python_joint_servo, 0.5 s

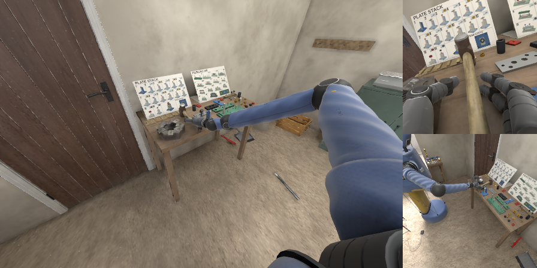R joints 97 45 -125 103 9 -32 -148, 995 -152 839, 86 37 -34, 25 -90 -35, 43, tips 0 -34 177, 15 32 178, -15 31 178. Torso joints 553. Base. Head -14 38. Camera 140 -27 1381, 76 -19 -62, -24 -97 0
arm.servo_j([1.686, 0.784, -2.181, 1.803, 0.149, -0.554, -2.590])
arm.gripper.move(0.043)
arm.move_thumb(0.000, -0.034, 0.177)
arm.move_index(0.015, 0.032, 0.178)
arm.move_middle(-0.015, 0.031, 0.178)
torso.move(0.553)
base.move(0.000, 0.000, 0.000)
head.move(-0.243, 0.663)

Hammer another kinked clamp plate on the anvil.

arm.servo_j([1.684, 0.785, -2.181, 1.802, 0.151, -0.551, -2.590])
arm.gripper.move(0.034)
arm.move_thumb(0.000, -0.029, 0.177)
arm.move_index(0.015, 0.028, 0.178)
arm.move_middle(-0.015, 0.027, 0.178)
